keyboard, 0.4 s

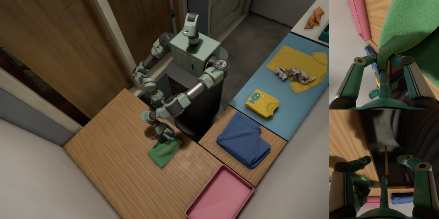R -242 1344 738, 18 96 -19, 96 -13 24, 67, tips 0 -42 147, 36 21 147, -36 21 147. L -155 1340 458, 69 49 -54, -61 79 -6, 3, tips 0 10 147, 5 -10 143, -7 -3 147. Base. Camera 2204, -14 88 45, 99 16 0

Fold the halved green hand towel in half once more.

L> a3 f7 w10 i1 j2 z26
